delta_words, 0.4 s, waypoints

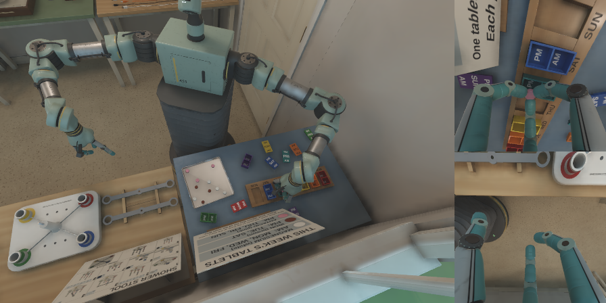R -532 860 444, 0 100 0, -98 0 21, 62, tips 0 -85 146, 13 8 147, -14 8 147. L 328 912 287, 0 100 0, -86 0 51, 12, tips 0 14 131, 12 -7 131, -12 -7 131. Base. Camera 959, 7 88 47, 100 -7 0

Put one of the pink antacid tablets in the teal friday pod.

R close 1t500501500i500500500m500500500 L right 1 down 11 close 12t500493496i490506493m510506493 B500500500
